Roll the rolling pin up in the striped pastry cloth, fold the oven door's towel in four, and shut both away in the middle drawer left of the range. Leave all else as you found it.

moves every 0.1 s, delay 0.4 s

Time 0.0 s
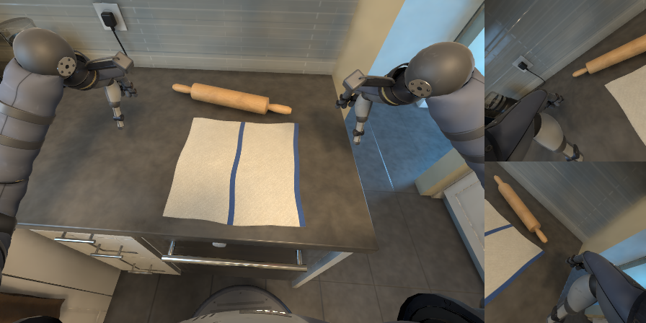C554 R565597350500600500493500600096t515488623i521606624m504606625r487607622l472604602e623589283 L430598360500600500506500400096t515512623i521394624m504394625r487393622l472396602e394595281

hold
B495500495
B482500483
B469501471
R502497494 L503496494 B464501465
R503497493 B470501472
L500500500 B484500486
R497503507 L496504506
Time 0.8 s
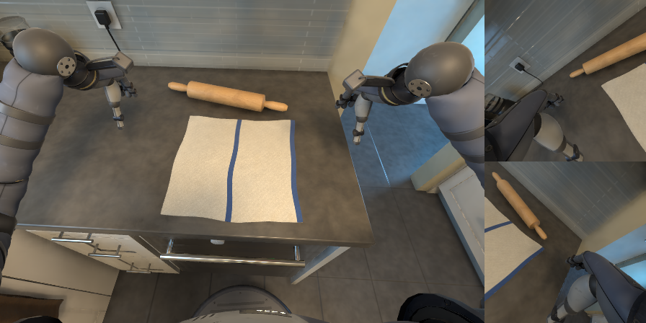C555 R566597349500600499493501600096t515488623i521606624m504606625r487607622l472604602e624589281 L431599360500600499506499400096t515512623i521394624m504394625r487393622l472396602e395595279

hold
hold
R501498497
hold
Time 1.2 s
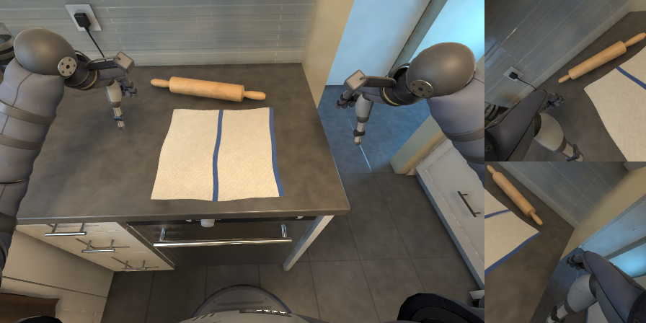C554 R566597350499600501493499600096t515488623i521606624m504606625r487607622l472604602e623589284 L430597361500600501506501400096t515512623i521394624m504394625r487393622l472396602e393595283

hold
hold
hold
hold
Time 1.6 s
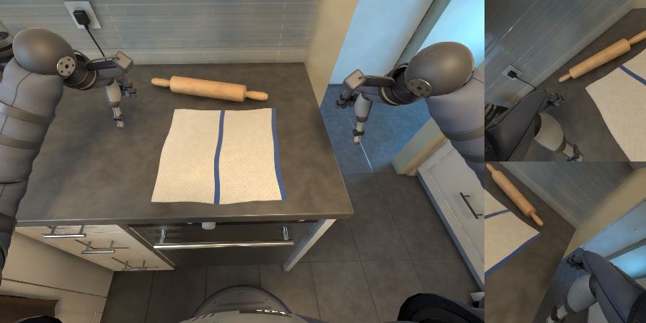C554 R565597350500600500493500600096t515488623i521606624m504606625r487607622l472604602e623589284 L430597361500600500506500400096t515512623i521394624m504394625r487393622l472396602e394595282

R492502496501500500500t500503501i500497501m500497500r500497500l500498501 L515503516503502500500t500497501i500503501m500503500r500503500l500502501
R483504494502501500500t500511501i500489501m500488500r500488500l500491504 L528507535506504500500t500492501i500508501m500505500r500507500l500505503
R479507495502501500500t500512501i500489501m500488500r500488500 L533510544507505500500t500491502i500504501m500502500l500504502
R479507496t500512500i500489500m500488500r500489500 L534511545507506499500t500496500i500503500m500503500r500502500l500499500
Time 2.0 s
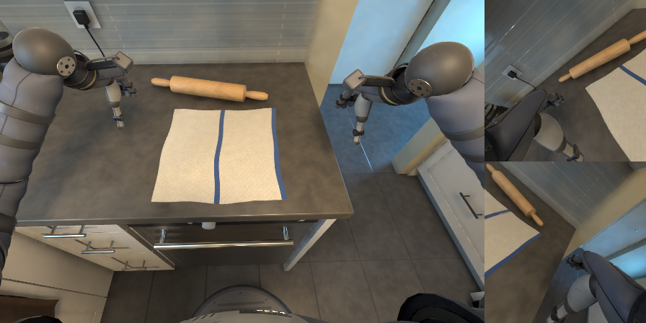C554 R565597350500600500493500600096t515488623i521606624m504606625r487607622l472604602e623589283 L431598360500600500506500400096t515512623i521394624m504394625r487393622l472396602e394595281

R479506494502500500500t500511500i500489500m500488500r500488500l501492503 L534510543508506499500t500498500i500503500m500505500r500504500l500503502
R479505493t500501500i500500499m500499500r500494500 L533509542508505500500i500504500r500504500l500502501
R479506492502501500500t500510500i500496500m500497500r500494500l500492502 L533509542508505500500t500498500i500501500m500501500
R479506494502501500500t500503500i500497500m500496500l500495501 L533509543508505499500t500485501i500506501m500503500
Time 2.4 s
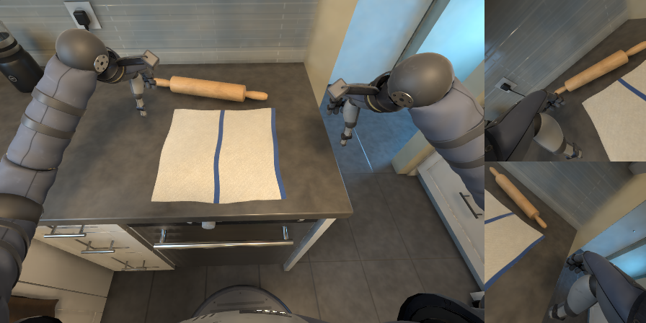C554 R557599347500600502494498600077t515501624i521593626m504593625r488594622l472596606e619592285 L443602377501600508499508400090t515504625i521400626m504398625r488399622l472401605e405596290

R479506495502501500500t500504500i500494500m500495500r500497500 L534510543508505499500t499500500i500501500m500502500
R479506494502501500500t500504500i500498500m500499500 L534510543508505500500t500503499i500499499
R479506493t501517498i500492499m500496499 L533509542508505500500t500507499i500497499
R481506494502500500500t500504500i500497500m500498500 L531508539508505499500
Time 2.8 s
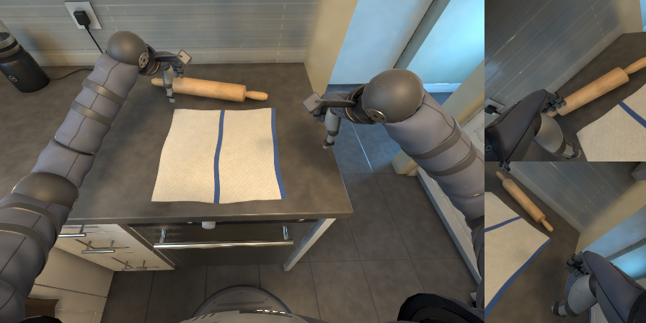C554 R548602345500600506495494600062t515510625i521586625m504587625r488585622l472586609e613596289 L457606397503598519491519402081t515499625i521405626m504402625r488403622l472403606e418595299

R488504497t500495500i500501500 L520506525
L507502509503501500500
Ri500502500
R500499499
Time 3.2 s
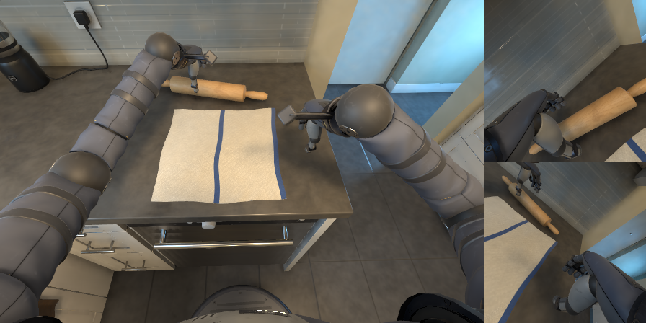C554 R539604342500600509496491600046t516520624i521580625m504582625r488584622l473585609e607600292 L471610415505596528484529406083t515502624i521404625m504404625r488403622l472403606e433590307

hold
hold
L499513502t500495500i500506500m500505500r500505500l500503501
L499526502
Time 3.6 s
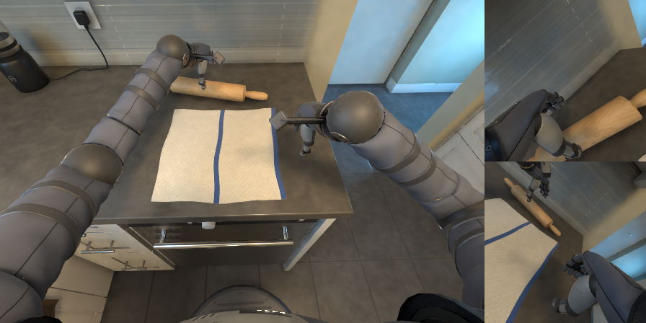C554 R538605342500600509496491600057t515511624i521583625m504583625r488584622l473585609e606600293 L473610417505595531483531407084t515502624i521404625m504404625r488403622l472403606e435589308

L499530501499500500500t500495500m500505500r500505500
L499527501t500496500i500503500m500501500l500502501
L500523501t500489500i500507500m500503500l500502501
L501519501t499500500i500500501m500501500l500502501
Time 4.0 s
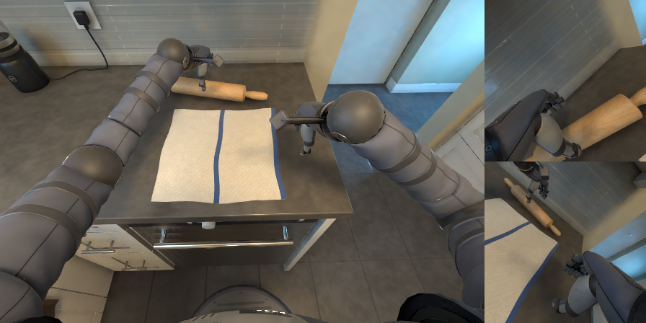C554 R538605342500600509496491600057t515511624i521583625m504583625r488584622l473585609e606600293 L473616418505595531483531407075t515498624i521409625m504407625r488407621l472406607e435591308

L500511500t500503500i500498500
hold
Lt500504500
Lt500498500i500504500m500504500r500504500l500503501
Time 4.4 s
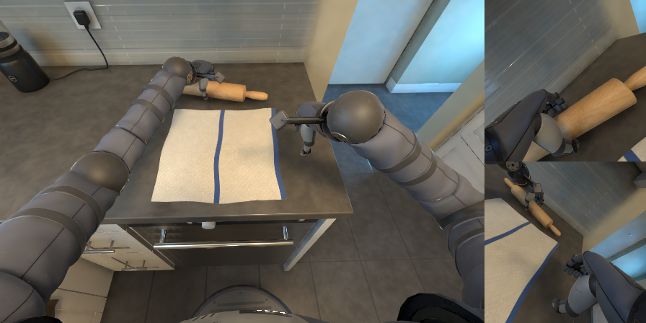C554 R538605342500600509496491600057t515511624i521583625m504583625r488584622l473585609e606600293 L473626419505595530483531406064t515491625i521414626m504410625r488409621l472408608e438593306

Lt500490500i500512500m500512500r500512500l500511501
Lt500489500i500512500m500512500r500512500l500513501
L500502500t500490500i500512500m500512500r500512500l500510500
Lt500498500i500502500m500501500r500501500
Lt501484497i500506499m500502499r500502500l500499500
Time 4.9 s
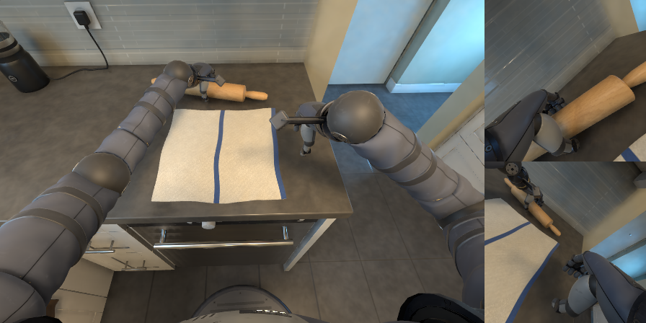C554 R538605342500600509496491600057t515511624i521583625m504583625r488584622l473585609e606600293 L473626419505595530483531406064t515492625i521413625m504413625r488412622l472410609e438594307

Lt502471493i500512498m500504498r500503499l500499500
Lt502467492i500515497m500507498r500504499
L500498501t502467491i499519496m500511498r500505499
L500488500l501501500
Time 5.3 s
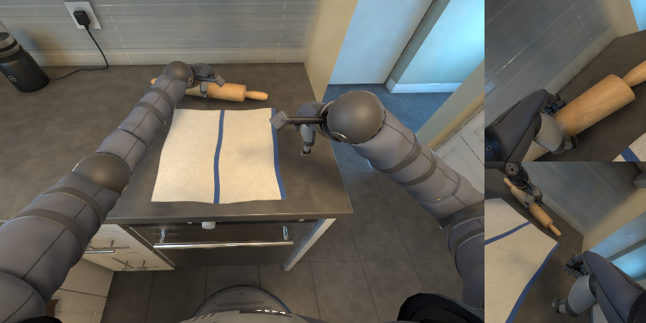C554 R538605342500600509496491600057t515511624i521583625m504583625r488584622l473585609e606600293 L473627419505595530483531406050t515487625i521422626m504422626r488421622l472422610e438594306

L501477497
L503473488501499499500
L505477477500498499500e485509492
L507484469500497500500e485514488
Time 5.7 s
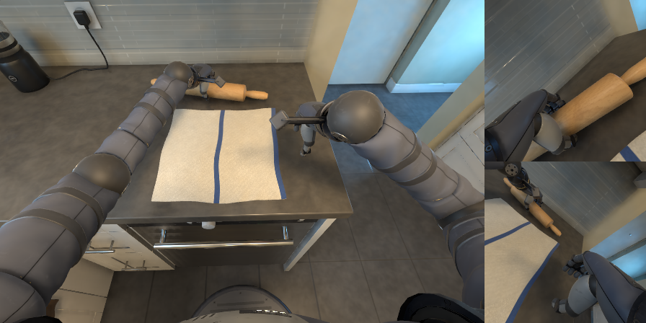C554 R538605342500600509496491600057t515511624i521583625m504583625r488584622l473585609e606600293 L473627418505595530483530406047t516484624i521422625m504422625r487420621l472420610e437594306

L509488465500497500500e487517485
L511494459500496500500e489521482
L512497454500496500500t500468491
L512499451500496500500
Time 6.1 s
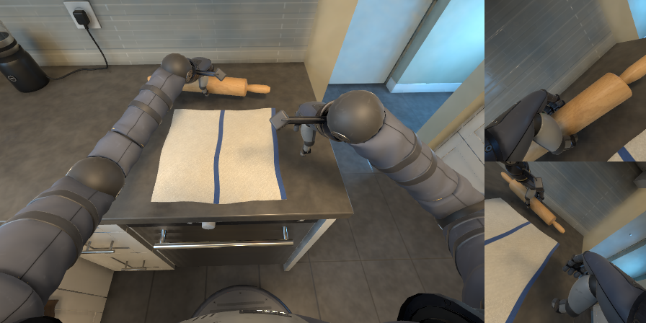C554 R538605342500600509496491600057t515511624i521583625m504583625r488584622l473585609e606600293 L474618412505595530485531406047t516484624i520422625m504422625r487421621l473420609e432597303

L513499450500496500500
L513499450499495500500
L513499451499495501500
L513500452500496501500
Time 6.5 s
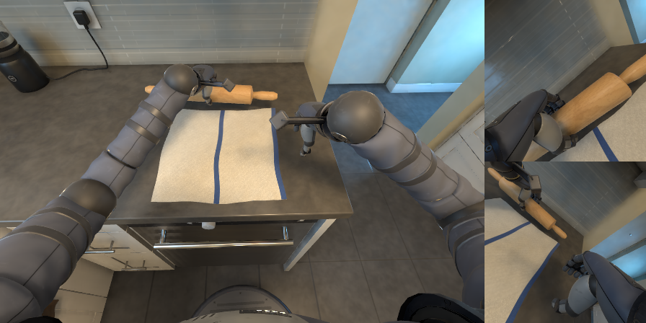C554 R538605342500600509496491600057t515511624i521583625m504583625r488584622l473585609e606600292 L479617394504595531491531405047t516484624i520422625m504422625r487421621l473420609e428607294

L512502455500496500500t499468491e501514483
L510504461499496500500e501512486
L508506467499497500500
L507509474499498500500
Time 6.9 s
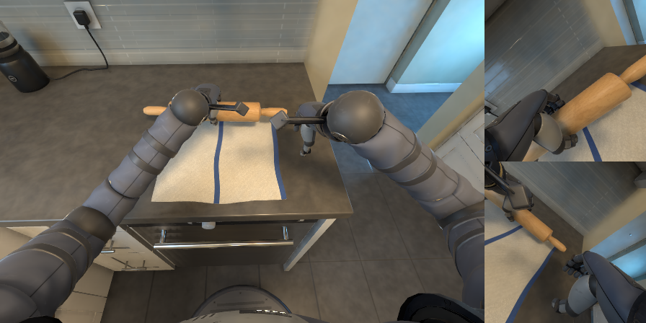C554 R538605342500600509496491600057t515511624i521583625m504583625r488584622l473585609e606600292 L484617373501595531497531405047t516484624i520422625m504422625r487421621l473420609e429616285

L506511480
L503513488500499500500
L501515495
L500510500
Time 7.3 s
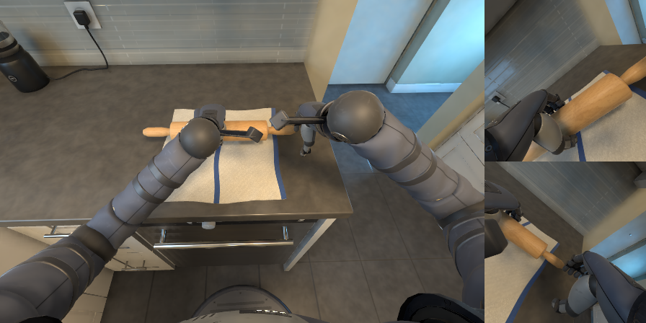C554 R539605342500600509496491600057t515511624i521583625m504583625r488584622l473585609e606600293 L489619357500595531502531405047t515484624i520422625m504422625r487421621l473420609e429620279

hold
hold
hold
hold
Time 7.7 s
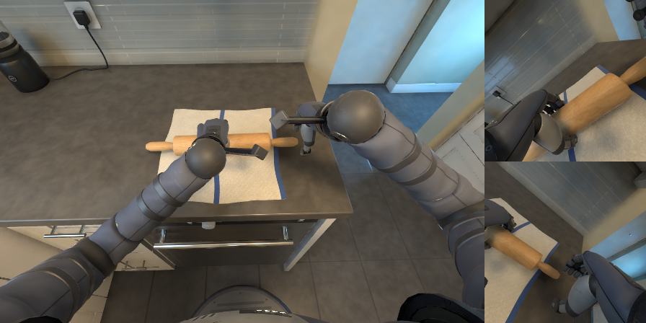C554 R538605342500600509496491600057t515511624i521583625m504583625r488584622l473585609e606600293 L490626353499595531504531405047t515484624i520422625m504422625r487421621l473420609e429623275

L500498499
L500498499
hold
Lt499468491i501519496r501505500l499500500
hold
L500498499
hold
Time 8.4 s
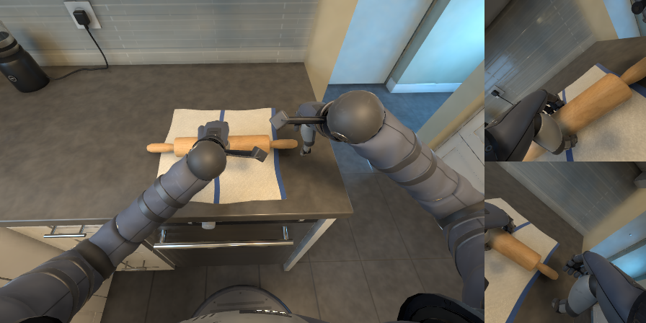C554 R538605342500600509496491600057t515511624i521583625m504583625r488584622l473585609e606600293 L490626353500595531503531405047t515484624i520422625m504422625r487421621l473420609e429623275

L500499499t500483497i499509499m500505499r500503500
Lt501500500i499500500m500501500r499500500
Lt500501500i500498500m500498500r500498500l500498500
Lt500501500i501497500m500497500r500497500l500497500
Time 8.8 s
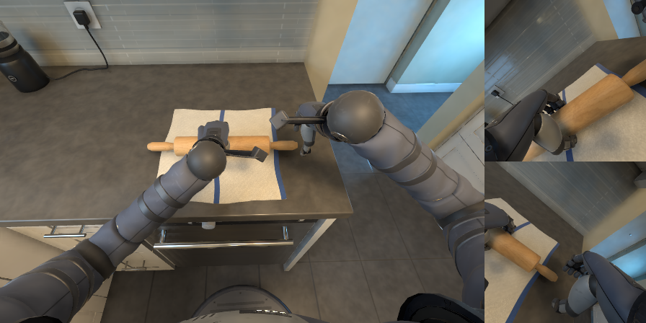C554 R538605342500600509496491600057t515511624i521583625m504583625r488584622l473585609e606600293 L490626353500595531503531405047t514484624i522423625m504422625r488420622l472420609e429623275

Lt500502500i501496500m500496500r500496500l500495500
Lt500507500i500493500m500493500r500492500l500492500
Lt500509500i499491500m500492500
Lt500505500i499495500m500496500r500497500
